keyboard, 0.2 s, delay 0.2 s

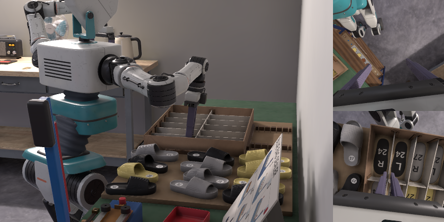R 80 558 1787, -11 99 2, 23 0 97, 15. L -314 376 2386, 0 100 0, -75 0 66, 128. Base. Camera 626, 0 26 97, 100 1 0

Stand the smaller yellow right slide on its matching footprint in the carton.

R> d22 r10 s41 e10 l1 z40
